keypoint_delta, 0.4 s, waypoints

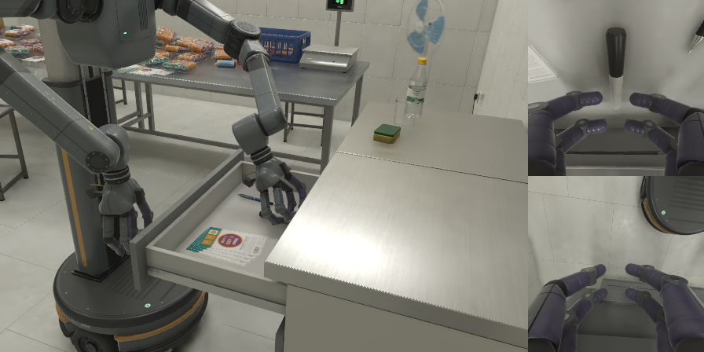R -309 648 928, 11 99 -2, 23 0 97, 30, tips 22 -24 176, 22 25 176, -22 24 176, -22 -24 176. L 99 642 1060, 48 84 -25, 46 0 89, 37, tips 22 28 156, 22 -28 156, -22 -22 154, -22 22 155. Camera 670, 1 44 90, 100 -3 0

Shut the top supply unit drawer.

R500500500499500496501500505t500500500i500500500m500500501r500500501 L485423515497500489496500499t500499500i500502500m500497501r500503501
